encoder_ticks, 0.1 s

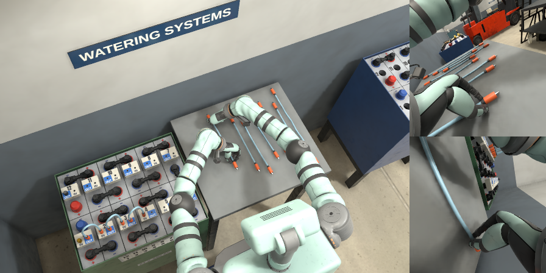R joints 74 30 -50 40 119 -62 -76, 700 -119 870, 45 5 -89, -2 100 5, 0, tips 11 32 105, 14 47 107, 6 37 56. L joints 80 7 -57 44 124 -84 -18, 498 -120 862, -31 2 -95, -1 100 2, 4, tips 13 -27 104, 14 -50 105, 5 -37 62. Torso joints 230. Base. Camera -20 292 2394, 39 -21 -90, -43 -90 2
2887,2387,1481,2503,3397,1340,1179,0,11,32,105,14,47,107,6,37,56,2957,2125,1394,2546,3459,1089,1847,4,13,-27,104,14,-50,105,5,-37,62,230,0,0,2048

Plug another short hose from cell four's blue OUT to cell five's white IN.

2890,2394,1480,2515,3396,1335,1193,0,13,43,101,15,33,102,6,37,54,2955,2122,1392,2541,3457,1088,1844,6,13,-27,104,13,-54,105,5,-36,62,230,0,0,2048
